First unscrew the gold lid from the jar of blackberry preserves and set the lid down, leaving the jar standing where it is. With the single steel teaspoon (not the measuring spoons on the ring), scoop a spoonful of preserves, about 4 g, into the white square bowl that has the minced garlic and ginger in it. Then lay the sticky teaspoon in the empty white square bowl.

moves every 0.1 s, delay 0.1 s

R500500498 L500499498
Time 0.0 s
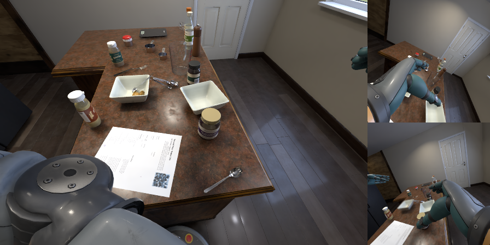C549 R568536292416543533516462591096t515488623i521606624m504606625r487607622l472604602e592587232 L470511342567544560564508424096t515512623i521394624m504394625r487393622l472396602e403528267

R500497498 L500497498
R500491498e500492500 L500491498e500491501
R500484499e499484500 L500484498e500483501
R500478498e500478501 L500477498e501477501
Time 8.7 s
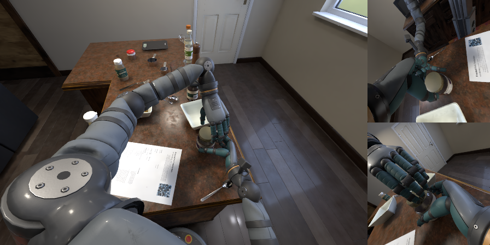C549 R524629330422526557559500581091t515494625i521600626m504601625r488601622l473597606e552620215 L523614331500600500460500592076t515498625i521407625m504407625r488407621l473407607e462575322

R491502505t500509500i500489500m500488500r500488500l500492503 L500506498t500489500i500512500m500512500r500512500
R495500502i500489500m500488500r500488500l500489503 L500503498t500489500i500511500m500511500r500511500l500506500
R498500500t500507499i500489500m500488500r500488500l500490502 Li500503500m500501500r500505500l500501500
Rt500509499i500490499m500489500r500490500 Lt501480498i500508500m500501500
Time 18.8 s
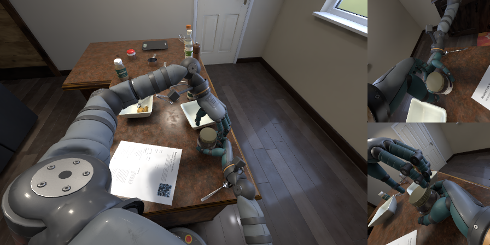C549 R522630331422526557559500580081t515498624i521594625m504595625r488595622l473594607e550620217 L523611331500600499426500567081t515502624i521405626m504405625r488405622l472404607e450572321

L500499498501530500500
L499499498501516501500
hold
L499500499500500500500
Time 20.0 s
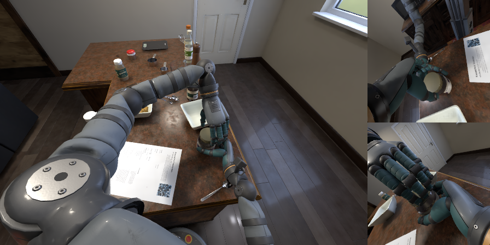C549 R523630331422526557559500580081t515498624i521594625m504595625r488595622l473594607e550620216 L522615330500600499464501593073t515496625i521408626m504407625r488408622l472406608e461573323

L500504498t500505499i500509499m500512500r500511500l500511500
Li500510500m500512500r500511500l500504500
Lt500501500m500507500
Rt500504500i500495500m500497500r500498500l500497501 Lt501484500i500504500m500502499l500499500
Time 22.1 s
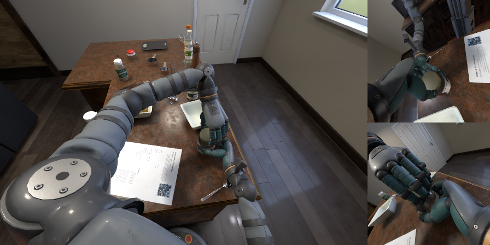C549 R523630330422526557559500580065t515507625i521587625m504587625r487587622l472583609e550620216 L522617329500600500459500591054t514490624i521421625m504420625r487427622l472424609e459574322

L501498498500462500500t507464492i499519496m500514497e467497495
L502498499500455500500t513465494i498516497
L503498499501452500500t516466494i498515497m499513497r500505499
L502498498501453499500t515467494i497514497r500504499
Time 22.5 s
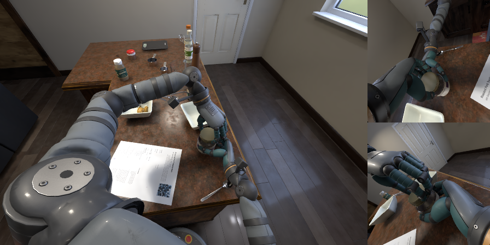C549 R523630330421526556558500581065t515508624i521588625m504588626r487588622l472583609e552619216 L523617329499600499419500558054t507490624i523423625m506420625r488425622l472424609e446573320

L502498497500455499500t508467494i498516497m499512497
L502498497499457500500t504466493i499518496r500501500
L502498497500459500500t503464492i499520496m500513497
L502498497500459500500
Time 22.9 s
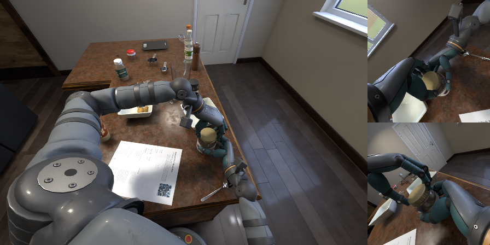C549 R523630330422526557559499581065t515507624i521587625m504587626r487588622l472583609e551620216 L524617329500600500400500495054t517490624i521421625m503421625r487428621l472424609e435571316

L502499497500457500500
L503499498500455500500
L502499499500454500500t502465492r501501500
L502498499500453500500
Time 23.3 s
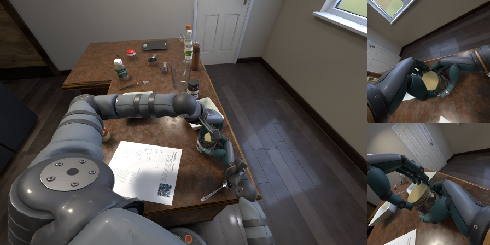C549 R523630330422526557559499581065t515507624i521587625m504587626r487587622l472582609e551620216 L525617329500600500423501436054t517490624i520421625m503420625r487427621l472424609e438574317

L502498499500454501500
L502498499500460501500
L501498498500477501500
hold
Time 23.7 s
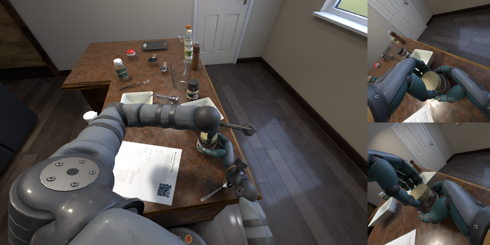C549 R523630330422526557559500580065t515507624i521587625m504587626r487587622l472582609e551620216 L525617330501600501478501402054t515490624i520421625m503420625r487427622l472424609e454583319

hold
hold
Lt501475496i500514498m501510498
Lt500493500i500504500m500503500r500501500
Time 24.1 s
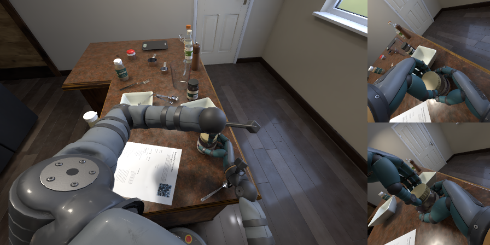C549 R523630330422526557559500580065t515507624i521587625m504587626r487587622l472582609e551620216 L525617330501600501485501401054t515490624i520421625m503420625r487427622l472424609e456583319

Lt500501500i500499500m500499500r500499500l500499500
Lt500501500i500499500m500499500r500498500l500498500
Lt501501500i500498500m500498500r500498500l500497500
Lt501502500i500498500m500498500r500497500l500497500
Lt500506500i500495500m500495500r500492500l500492500
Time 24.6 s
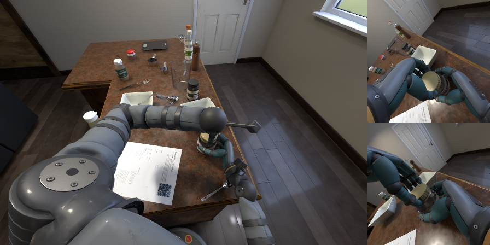C549 R523630330422526558560499580065t515507624i521587625m504587626r487587622l472582609e551620216 L525616330500600501485501401059t515492624i521418626m503417626r487424622l472423609e457583319

Lt500508499i500490499m501489499r501486500l501488499
Lt500507500i500491500m501489499r501482499l501488499
L499500499500499500500t500503500m501495500r500489499
Lr500496500l500496499
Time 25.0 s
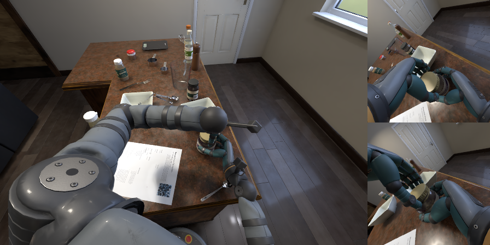C549 R523630330422526557559499580065t515507624i521587625m504587626r487587622l472582609e550620216 L525616330500600500484500401076t515499624i521409625m504407625r488410622l473410609e457583319

Lr500501500
Lm500501500l499497499
Rt503537493i499478497r501495500 L501499498
L502499499
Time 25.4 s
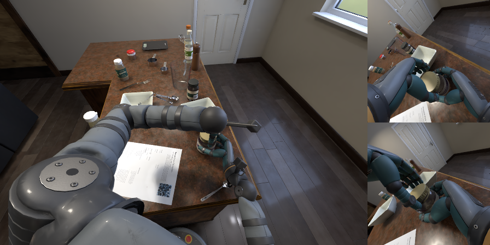C549 R523630330422526557559499580065t515507624i521587625m504587626r487587622l472582609e550620216 L525616330500600500485500401078t515500624i521407626m504407626r488406621l473406607e457583319

hold
L501499499500503500500
L500498498500515500500
L499499497500528500500
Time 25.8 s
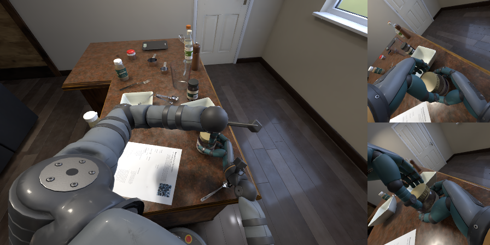C549 R523630330422526557559499580065t516507625i521587625m504587625r488587622l472582609e550620216 L525616330500600500484500401078t515500624i521407626m504407625r488407621l472405607e457583319

L499500497500539500500
Rt501538493 L499499497500545500500
L499499497500547500500
L499499497500546500500e474478497
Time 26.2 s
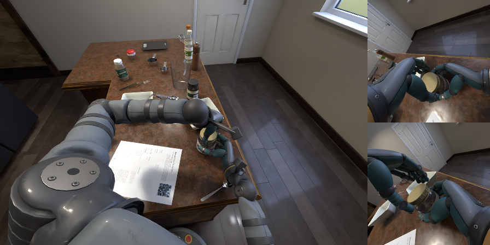C549 R523630330422526557559499580065t516507625i521587625m504587625r488587622l472582609e551620216 L525616329500600500435500424078t515500624i521407626m504407625r488407621l472405607e443577318

L499499498500544499500
L499499499500541499500
R501499499 L499499499500540499500
L498499499500540500500
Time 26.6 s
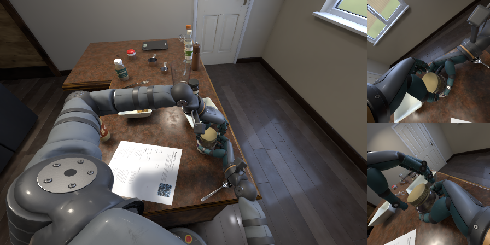C549 R523630330422526557559499580065t516507625i521587625m504587625r488587622l472582609e551620216 L525616329500600500402500481078t515500624i521407626m504407625r488407621l472405607e435570317

L498499498500542500500
L499500498500545500500
L499500499500548499500
L499499499501549499500
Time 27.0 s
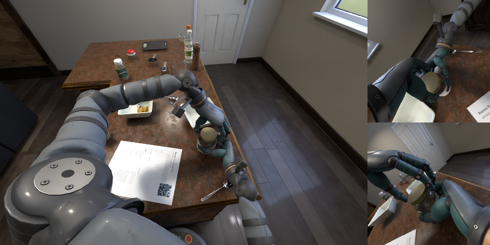C549 R523630330422526557559499580065t516507625i521587625m504587625r488587622l472582609e551620216 L524616329500600499409500542078t515500624i521407626m504407625r488407621l472405607e443572319

L499499499501545500500e541498509
L499499499500536500500
L499499499500524500500
L499500499501512500500
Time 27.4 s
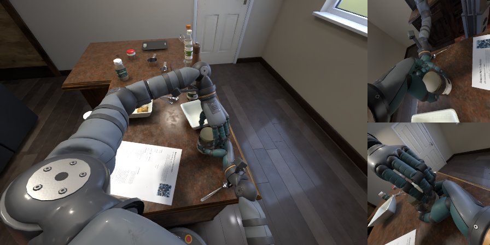C549 R523630330422526557559499580065t516507625i521587625m504587625r488587622l472582609e550620216 L523616330500600499454501589078t515500624i521407626m504407625r488407621l472405607e458572323

Rt500537493
hold
hold
L500500498t500495500i500503500m500504500r500504500l500503501
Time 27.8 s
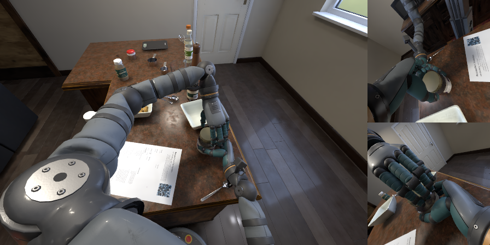C549 R523630330422526557559499580065t515507624i520587625m504587625r488587622l472582609e550620216 L523616330500600500464501593078t515500624i521407626m504407625r488407621l472405607e461572323

L499501498t500490500i500508500m500509500r500510500l500509502
Lt500487500i500511500m500512500r500512500l500510502
Lt500488500i500511500m500512500r500512500
Lt500501500i500509500m500505500r500505500l500505500
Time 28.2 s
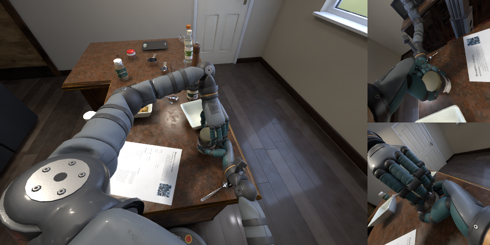C549 R523630330422526557559500580065t515507624i521587625m504587625r488587622l472582609e550620216 L523616330500600500464500593062t515491624i521415626m504415625r488416621l472414609e461572323

L500499498500498500500t500499500i500499500m500501500r500504500l500505500
L500499498500488500500t501485499i500505499m500503499e491498500
L500500498500476500500t502470495i500511498m500506498
L501500497500465500500t503462491i500518497m500511497
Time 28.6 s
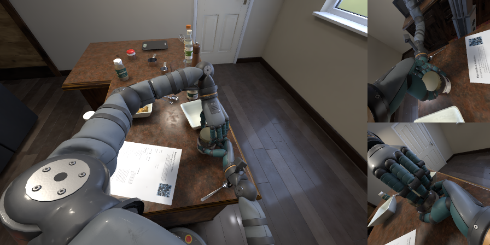C549 R523630330422526557559500580065t515507624i520587625m504587625r488587622l472582609e550620216 L523616330500600500457500590057t515490624i521418626m504418626r488422621l472420609e458572323

L502499496500458500500t503465492
L502499496500454500500t503464491i499520497m500515497r500502500l500503500
L503499497500453500500
L503499497500455500500t504465492e473490492
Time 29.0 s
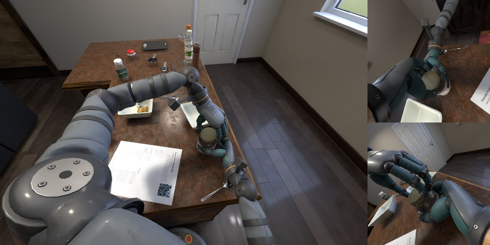C549 R523630330422526557559499581065t515507624i521587625m504587625r488587622l472582609e551620216 L523616329500600500413500550054t515487624i522419625m504417625r488423621l472421609e444572320

L503499497499458499500t504467492i499519497m501514497r500504499
L503499498499459499500t503468493i499518498m501513498
L503499498500459500500t503470494i499516498m501512498r500503500
L503499498500459500500t503472494i499515498m501511498r500502500
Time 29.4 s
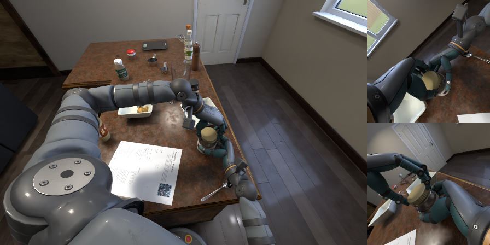C549 R523630330422526557559500581065t515507624i521587625m504587625r488587622l472582609e551620216 L524616329500600500401500488054t515488624i521419625m504418625r488425621l472423609e435568317

L503499499500456500500t503473495
L503499500500454500500
L503499500500452499500i499514498
L502499500500452500500
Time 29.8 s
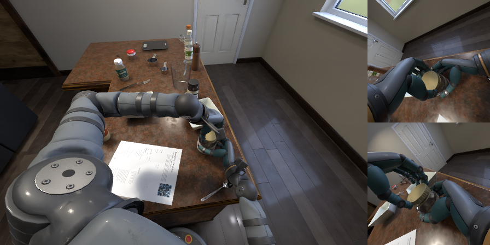C549 R524630330422526557559500581065t515507624i521587625m504587625r488587622l472582609e551620216 L525616329500600500428500430055t515488624i521419625m504418625r487425621l472423609e440572318

L502499500500457500500
L502498500500466500500t502472495i500515498
L501496499500480501500
L500495499t502471494i500516498
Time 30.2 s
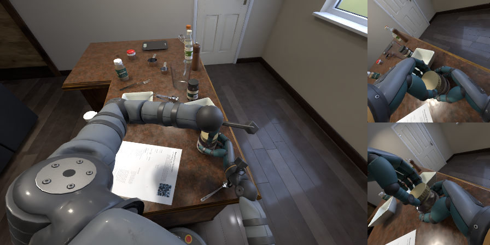C549 R524630331422526557559500580065t515507624i520587625m504587625r488587622l472582609e551620216 L525616330501600501482501402055t515488624i521419625m504418625r487425621l472423609e455580320

hold
hold
Lt502470494i499516498m500512498
hold
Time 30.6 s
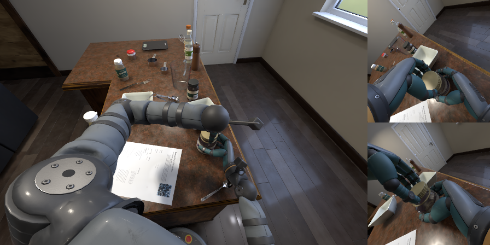C549 R523630331422526557559500580065t516507624i520587625m504587625r488587622l472582609e551620216 L525615330501600501489501401055t515488624i521419625m504418625r487425621l472423609e458580320

Rt500527497i500484499m500492499r500497500 L501497498t502472495i499515498m500511498
Rt500508500i500495500m500498500r500499500 L501490498t502474495i499514498m501510498
Rt500499500i500501500m500501500r500501500l500501500 L498484499499502501500t502476496i499513498e499488505
Rt500499500i500502500m500502500r500502500l500502500 L487483503499507501500t501478497i499512499e480479505
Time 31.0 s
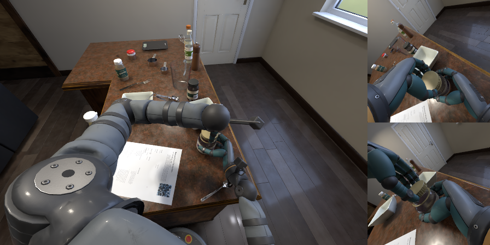C549 R523630330422526557559500581066t515506625i521587625m504587625r488587622l472582609e551620216 L525613330501600501488501401055t516488624i521419625m503418625r487425621l472423609e458579321

Rt500499500i500503500m500502500r500503500l500503500 L477486506500512500500t500479497m501509499
Rt500499500i500503500m500503500r500503500l500503500 L470493508500516500500i500511499
Rt500494500i500506500m500506500r500506500l500507500 L468499508500518500500t500480497
Rt500490499i500509500m500511500r500511500l500511497 L468500508500519500500
